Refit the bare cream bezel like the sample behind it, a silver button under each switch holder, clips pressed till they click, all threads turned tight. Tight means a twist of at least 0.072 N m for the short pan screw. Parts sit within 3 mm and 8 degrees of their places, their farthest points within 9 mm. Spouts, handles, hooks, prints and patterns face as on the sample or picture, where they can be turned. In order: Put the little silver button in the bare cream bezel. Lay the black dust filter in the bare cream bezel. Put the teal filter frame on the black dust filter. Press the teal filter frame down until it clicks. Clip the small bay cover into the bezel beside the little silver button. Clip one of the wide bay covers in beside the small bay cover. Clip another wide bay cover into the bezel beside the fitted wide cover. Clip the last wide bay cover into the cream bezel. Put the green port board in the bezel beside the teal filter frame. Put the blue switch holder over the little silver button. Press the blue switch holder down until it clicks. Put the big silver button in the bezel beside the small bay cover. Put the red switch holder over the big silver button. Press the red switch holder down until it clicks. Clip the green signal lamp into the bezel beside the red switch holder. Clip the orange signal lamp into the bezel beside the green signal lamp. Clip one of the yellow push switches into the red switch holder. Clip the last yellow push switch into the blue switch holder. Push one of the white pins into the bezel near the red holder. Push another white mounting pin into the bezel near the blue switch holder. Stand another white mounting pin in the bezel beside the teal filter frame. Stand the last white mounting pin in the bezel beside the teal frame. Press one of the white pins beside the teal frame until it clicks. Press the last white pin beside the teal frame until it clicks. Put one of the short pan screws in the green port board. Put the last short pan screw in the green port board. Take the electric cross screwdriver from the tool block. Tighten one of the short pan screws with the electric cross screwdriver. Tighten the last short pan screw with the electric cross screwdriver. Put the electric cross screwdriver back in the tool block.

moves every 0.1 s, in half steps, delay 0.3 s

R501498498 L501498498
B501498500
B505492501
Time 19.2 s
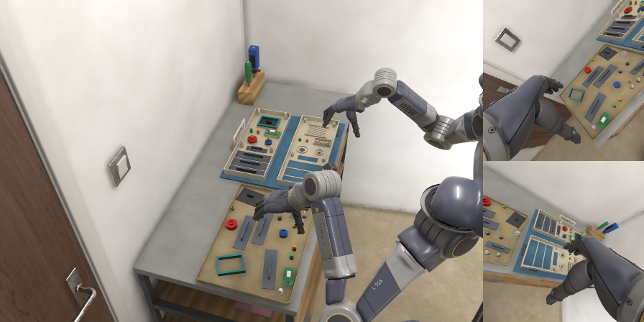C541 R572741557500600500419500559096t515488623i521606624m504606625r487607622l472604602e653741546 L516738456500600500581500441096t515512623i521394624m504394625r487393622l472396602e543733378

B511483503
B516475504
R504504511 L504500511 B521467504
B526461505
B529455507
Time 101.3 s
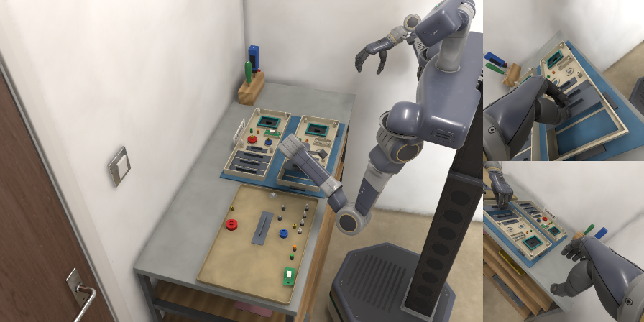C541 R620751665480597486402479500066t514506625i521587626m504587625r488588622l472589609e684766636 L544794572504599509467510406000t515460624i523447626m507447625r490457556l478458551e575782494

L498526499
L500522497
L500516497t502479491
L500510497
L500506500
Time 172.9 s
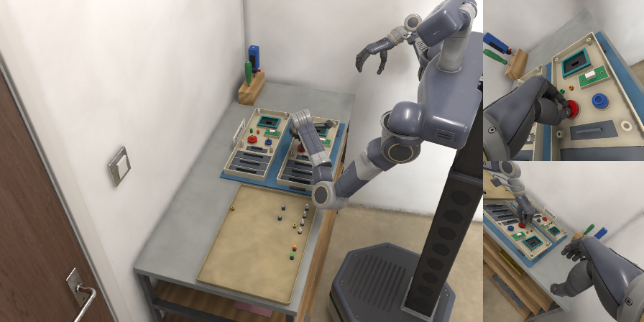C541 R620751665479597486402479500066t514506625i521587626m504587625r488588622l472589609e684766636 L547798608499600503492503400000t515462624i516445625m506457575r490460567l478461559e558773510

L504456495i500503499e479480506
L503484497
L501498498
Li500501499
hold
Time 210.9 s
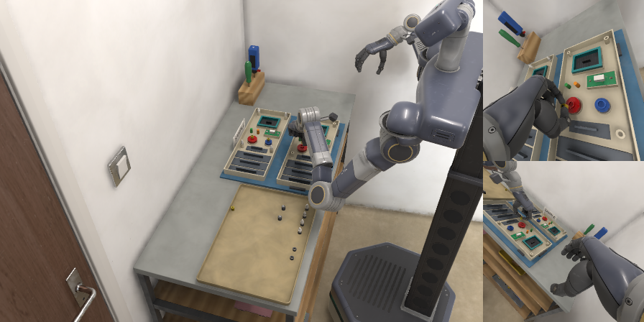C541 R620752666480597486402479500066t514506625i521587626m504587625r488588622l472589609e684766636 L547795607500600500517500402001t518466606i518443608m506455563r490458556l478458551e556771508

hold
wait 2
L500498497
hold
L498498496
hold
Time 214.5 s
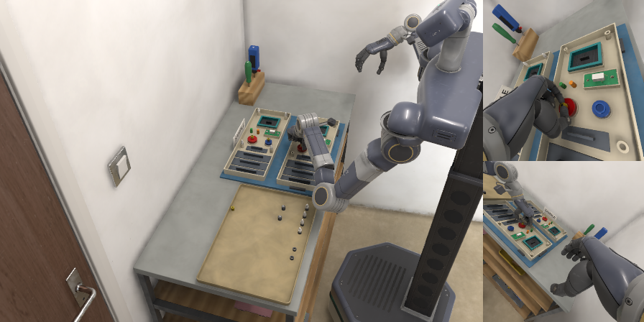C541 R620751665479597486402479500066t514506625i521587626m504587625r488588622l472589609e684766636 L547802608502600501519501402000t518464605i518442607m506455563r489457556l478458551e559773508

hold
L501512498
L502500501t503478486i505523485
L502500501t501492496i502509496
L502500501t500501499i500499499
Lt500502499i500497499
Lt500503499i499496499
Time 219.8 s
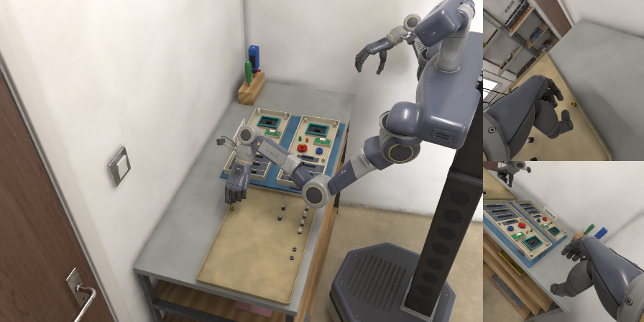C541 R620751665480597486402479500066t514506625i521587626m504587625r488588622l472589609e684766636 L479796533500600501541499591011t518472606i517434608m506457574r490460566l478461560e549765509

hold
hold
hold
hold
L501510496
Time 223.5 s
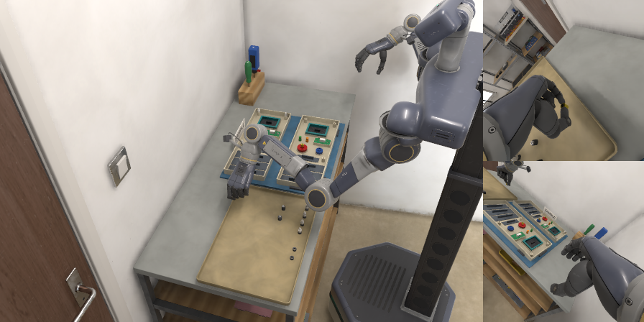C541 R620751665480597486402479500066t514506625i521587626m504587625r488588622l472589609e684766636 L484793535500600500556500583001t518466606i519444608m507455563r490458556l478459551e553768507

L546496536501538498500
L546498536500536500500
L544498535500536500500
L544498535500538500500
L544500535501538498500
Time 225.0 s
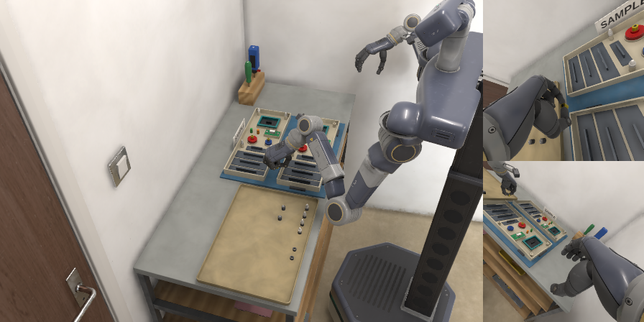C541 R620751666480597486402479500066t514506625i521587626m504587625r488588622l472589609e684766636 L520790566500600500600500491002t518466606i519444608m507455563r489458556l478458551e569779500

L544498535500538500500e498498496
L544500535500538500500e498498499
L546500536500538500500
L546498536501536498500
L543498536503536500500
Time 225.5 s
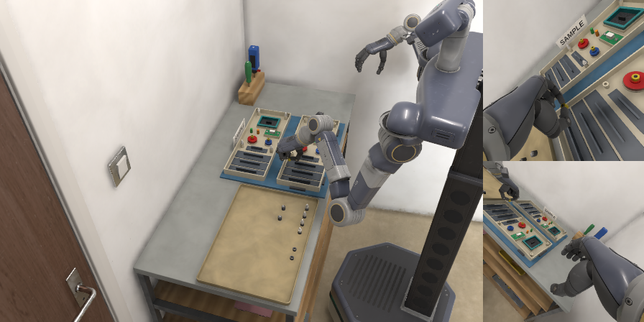C541 R620751666480597486402479500066t514506625i521587626m504587625r488588622l472589609e684766636 L532790576500600500590500457002t518466606i519444608m507455563r489458556l478458551e571780500

L544500535502538501500
L546500536500538500500
L544500535501538498500
L544502535501538498500
L544504535500536500500e478488510
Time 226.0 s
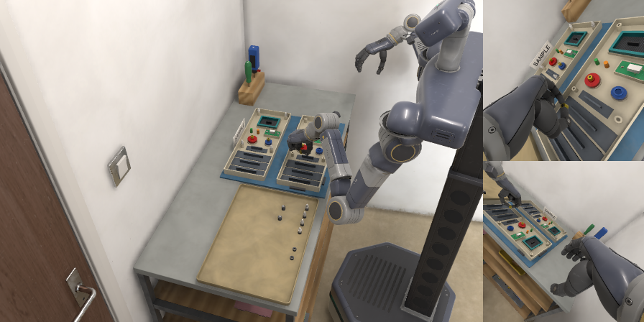C541 R620751666480597486402479500066t514506625i521587626m504587625r488588622l472589609e684766636 L544790586499600500569500428002t518466606i519444608m507455563r489458556l478458551e570780501

L544508535500536500500e478488510
L543514533501536498500e484492510
L539518531501536498500
L532528524502528501500
L523534517503518500500
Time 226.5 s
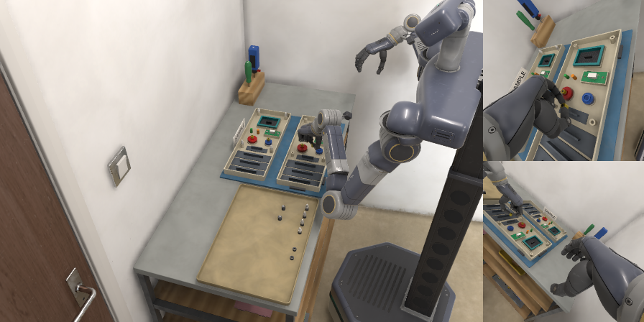C541 R620751666480597486402479500066t514506625i521587626m504587625r488588622l472589609e684766636 L556791597500600499540500408002t518466606i519444608m507455563r489458556l478458551e565777504

L512522508501510498500
L503506500
hold
hold
L500506497506500500500
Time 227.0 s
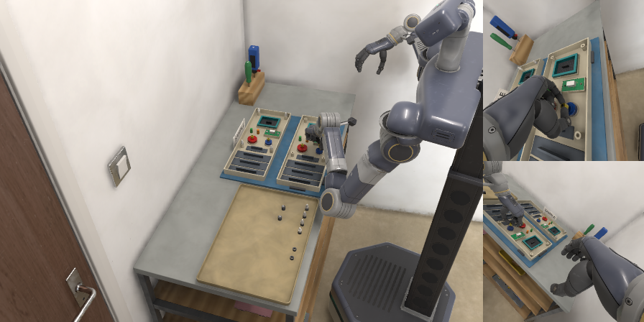C541 R620751666479597486402479500066t514506625i521587626m504587625r488588622l472589609e684766636 L564798603500600500518500402002t518466606i519444608m507455563r489458556l478458551e565777505

L498510496510500498500
L498510496
L500508497
L500508497501500498500
L500508497
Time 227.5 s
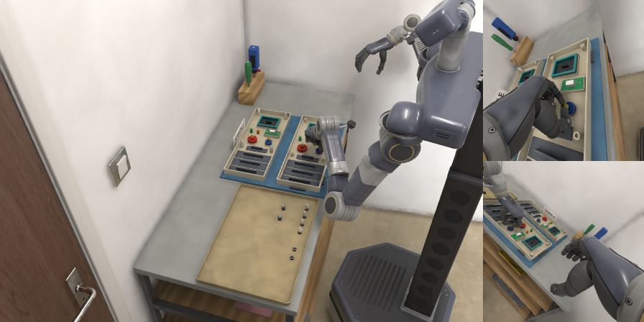C541 R620751666480597486402479500066t514506625i521587626m504587625r488588622l472589609e684766636 L563800603501600504518504402002t518466606i519444608m507455563r489458556l478458551e567779503

L503506497
hold
hold
Lt502490495i502509496m500500501r500499501
Lt503481488i504517489m500501502r500500502l501500501
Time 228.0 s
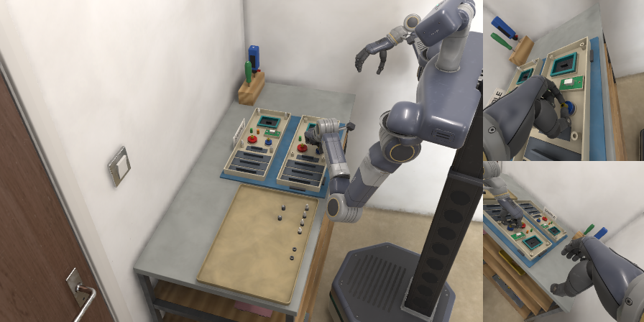C541 R620751666480597486402479500066t514506625i521587626m504587625r488588622l472589609e684766636 L563802603502600505518504402002t518466606i519444608m507455563r489458556l478458551e569779502

Lt505472479i506525480r500500501
Lt505471478i506526478m500501500
Li507527478m500500499r500499499
L500502497t505471478l500500499
Lm500499499
Lr500500499
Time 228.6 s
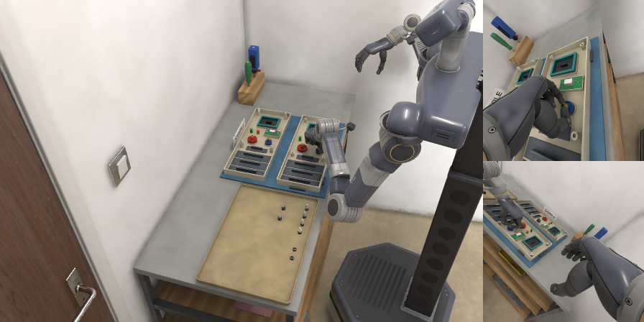C541 R620751666480597486402479500066t514506625i521587626m504587625r488588622l472589609e684766636 L563802603502600505518504402001t518465606i519443608m507456564r490458557l479459552e569780502

hold
hold
L501508496
L501512496
L503518497
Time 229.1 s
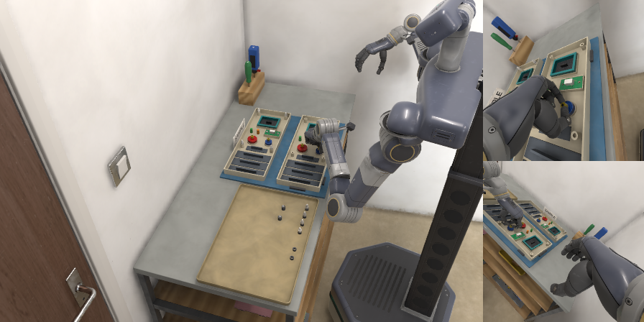C541 R620751666479597486402479500066t514506625i521587626m504587625r488588622l472589609e684766636 L563802603502600505518504402001t519464606i518443608m507455563r490457556l478459551e569779502

L504522495
L502526494
L504528495497500500500
L504528495
hold
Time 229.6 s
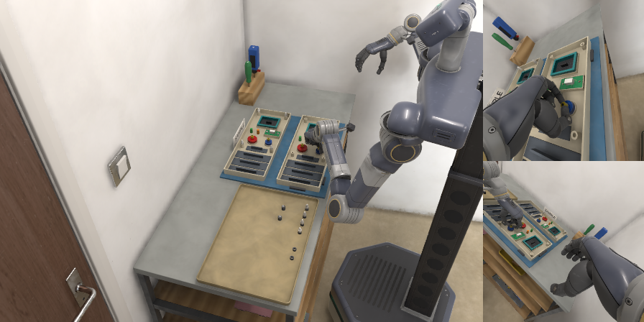C541 R620751665479597486402479500066t514506625i521587626m504587625r488588622l472589609e684766636 L563802603502600506518506402000t520464606i518442608m507455563r490457556l478459551e570780501

hold
L503512500t502473480
L502500501t501479486i505523486
L502500501t500492496i501509496
L503500500t500501499i500499499
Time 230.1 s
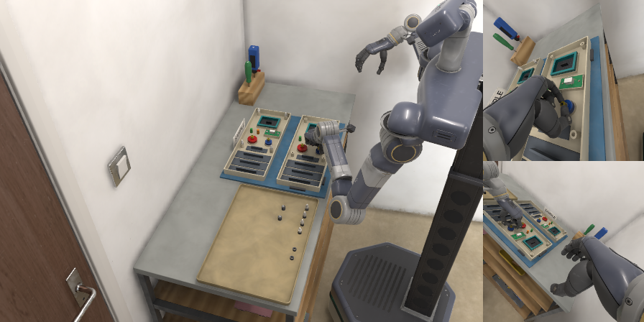C541 R620751665479597486402479500066t514506625i521587626m504587625r488588622l472589609e684766636 L563802603501600507519506402000t520463605i518441606m507455563r490457556l478459551e571780501

Lt500502499i500497499
Lt500503499i499496500
hold
Li500499500
Lm500501502r500501501l500501501
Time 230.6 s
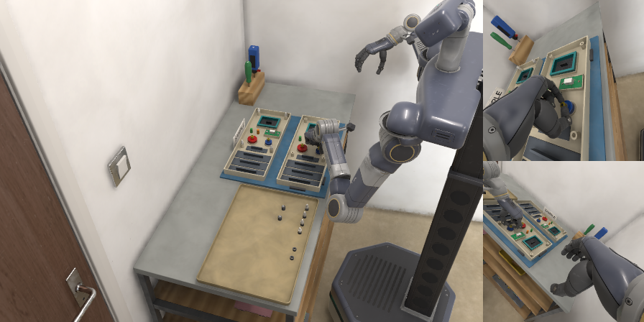C541 R620751666480597486402479500066t514506625i521587626m504587625r488588622l472589609e684766636 L563802603502600505518504402003t519465605i518441606m507455563r490457556l478459551e570780502

Lt499501501i500499500m500501505r500500503l501503503
Li500499501m500502507r500501504l501502505
Lt499501502m500501507r500503505
L500496497t499503501i500496501m500500506r500503504
L500478497i499497500r500502504l500500502
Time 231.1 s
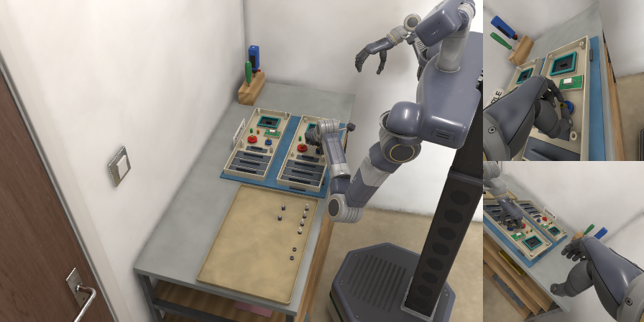C541 R620751666480597486402479500066t514506625i521587626m504587625r488588622l472589609e684766636 L563802603502600505518504402006t519468605i518438607m507456566r490458558l479461553e570780502

L499456492r500500502
L491446464r500500502l500500502e483492489
L483450433497500500500
L478464411r500499502l501500502
L476480401
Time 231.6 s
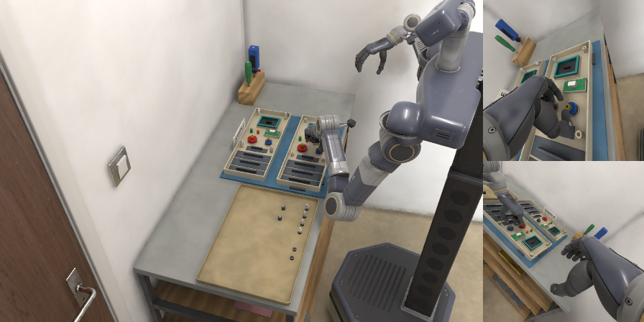C541 R620751666480597486402479500066t514506625i521587626m504587625r488588622l472589609e684766636 L563796602502600505518504402011t518471606i517435608m507456574r490461564l478461557e568779503

L474492397497500500500
L474498397e579518462
L474500397e583516476
L474500397e584516497
L474502397497500500500e575512514
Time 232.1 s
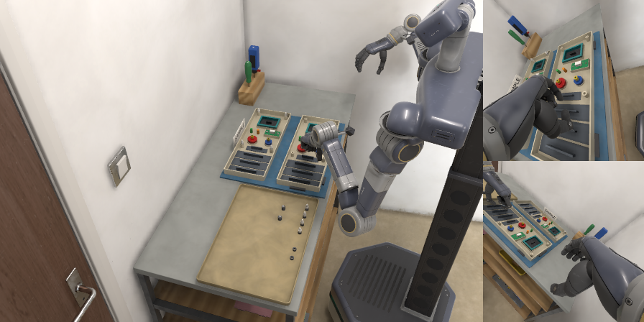C541 R620751665479597486402479500066t514506625i521587626m504587625r488588622l472589609e684766636 L556789577501600503519503402011t518471606i517435608m507456574r490460566l479461559e578782491

L474502397e559508523
L474506397497502500500e544504529
L473512399497502500500e531504531
L475524403497500500500e525502545
L479538414497500500500
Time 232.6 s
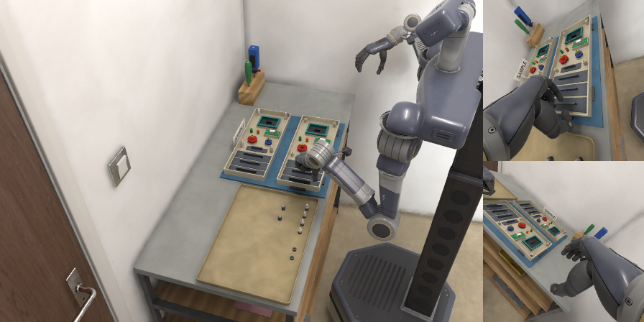C541 R620751666479597486402479500066t514506625i521587626m504587625r488588622l472589609e684766636 L548789550500600502519502402011t518471606i517435608m507456574r490460566l479461559e600786492

L487546442
L493546468
L499528486
hold
hold
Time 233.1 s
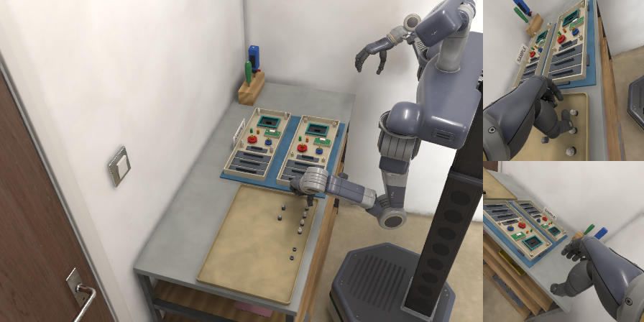C541 R620751665480597486402479500066t514506625i521587626m504587625r488588622l472589609e684766636 L543798530500600501519501402011t518471606i517435608m507456574r490460566l479461559e607787503

L501500498
L501502498
L501512498
L503524497
L503526497e514496517
L501522498
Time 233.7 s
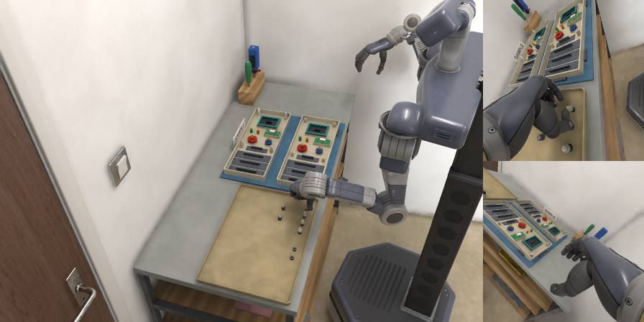C541 R620751665480597486402479500066t514506625i521587626m504587625r488588622l472589609e684766636 L542800529500600500518500402011t518471606i517435608m507456574r490460566l479461559e609786508

L501514498
hold
hold
Lt500496500i501504500
Lt500495500i501505500
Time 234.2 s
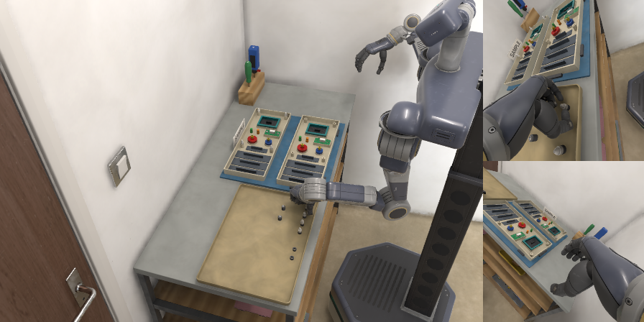C541 R620751666480597486402479500066t514506625i521587626m504587625r488588622l472589609e684766636 L543806529500600500519500402011t518471606i517435608m507456574r490460566l479461559e612786512

hold
Li500505500
Li500505500
Lt499498500i500505500
Lt500501500i500501500
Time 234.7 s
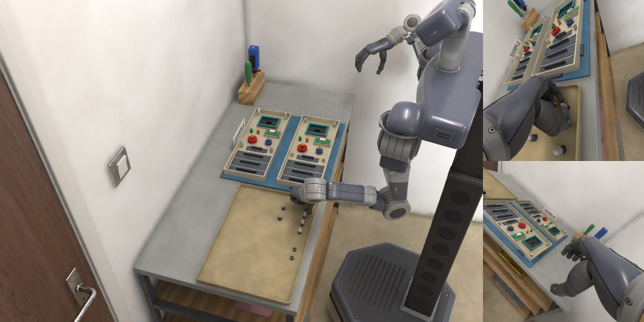C541 R620751665480597486402479500066t514506625i521587626m504587625r488588622l472589609e684766636 L543806529500600500519500402004t518467606i518439608m507456574r490460566l479461559e612786512

Lt500499499i500502499r500500499
Lt501496497i501504497m500500497r500500497l500500498
Lt501494497i501505497
Lm500500497r500500497l501500497
Lt500493497i501507497m500500497r500500497
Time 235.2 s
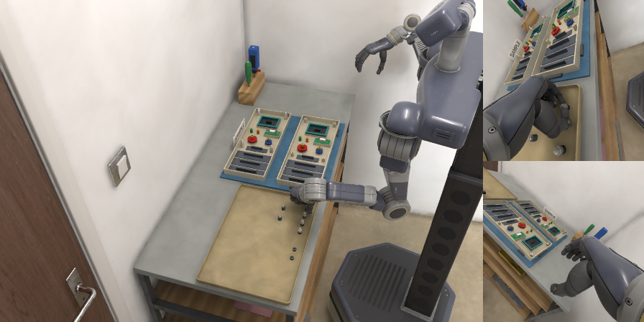C541 R620751666480597486402479500066t514506625i521587626m504587625r488588622l472589609e684766636 L543806529500600500519500402002t518467606i518443608m507456574r490460566l479461559e612786512

Lm500500497r500500497l501499497
Lm500500497r500500497
Lt501493497m500500497r500500497l500500498
Lm500500497l500500498
Lm500500497r500499497l500500498
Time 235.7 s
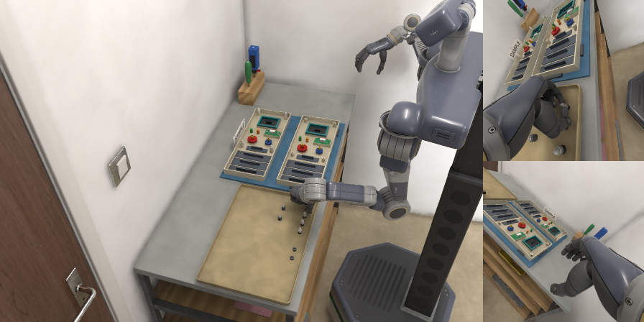C541 R620751666480597486402479500066t514506625i521587626m504587625r488588622l472589609e684766636 L543806529500600500519500402001t518466606i518443608m507456568r490460561l479460555e612786512

hold
L501502498m500499498l500499499
hold
Lr499499499l500499499
hold
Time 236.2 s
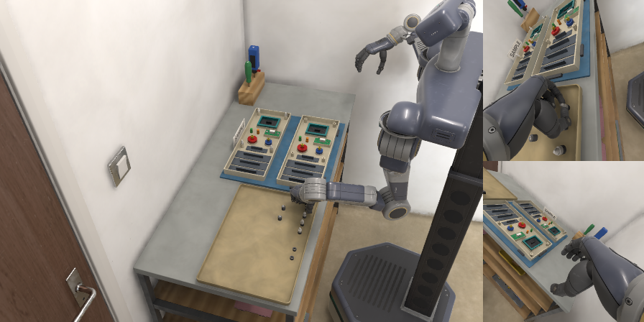C541 R620751666480597486402479500066t514506625i521587626m504587625r488588622l472589609e684766636 L543806529500600500519500402001t518466606i518444608m507456564r490459557l479460552e612786512

hold
L501486496r500498499l500499500
L500466500
L498444514500502500500
L496432533500506500500
L495442559500508500500
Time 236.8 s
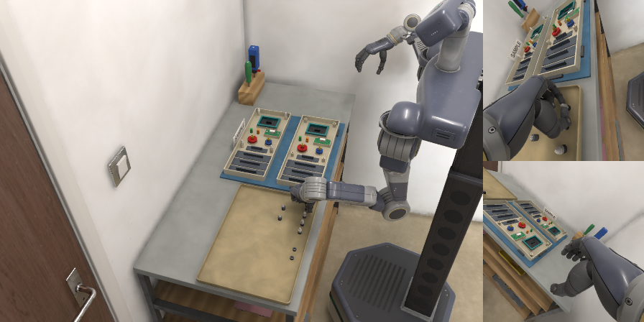C541 R620751666480597486402479500066t514506625i521587626m504587625r488588622l472589609e684766636 L543804529500600500519500402001t518466606i518443608m507455563r490457556l478458551e611786511

L494460581500510500500
L492478596501510498500
L491490600503510500500
L491496600502510501500
L491498600502510501500
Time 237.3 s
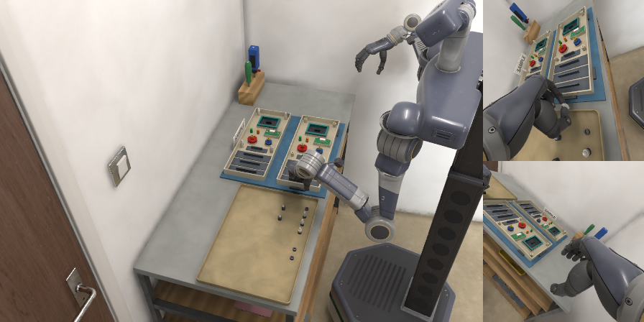C541 R620751665480597486402479500066t514506625i521587626m504587625r488588622l472589609e684766636 L541790544500600499512499401001t518465606i518444608m507455563r490457556l478458551e596786490

L490500599503508500500e425478530
L490500599503508500500
L490504599502510501500
L490508599503510503500i502508496
L490516596504508501500
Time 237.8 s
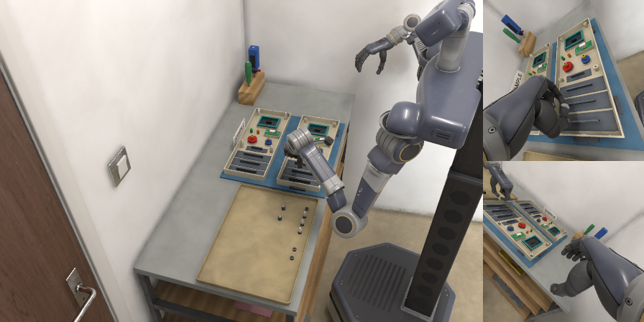C541 R620751665480597486402479500066t514506625i521587626m504587625r488588622l472589609e684766636 L539789571501600499502499400001t518465606i518444608m507455563r490457556l478458551e571779488

L490526586503508500500
L494536560502506501500
L496538533
L497526510
hold
